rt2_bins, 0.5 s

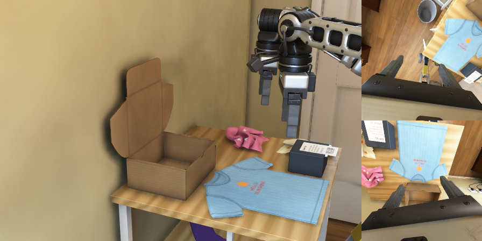R 422 -59 302, 3 0 -100, 3 100 0, 91. L 396 230 324, 0 0 -100, -4 -100 0, 91. Base. Camera 556 1135 652, 8 -94 -34, -100 -8 0

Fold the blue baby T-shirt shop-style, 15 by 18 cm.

0 170 167 83 127 111 118 81 97 84 73 128 128 109 81 128 128 128
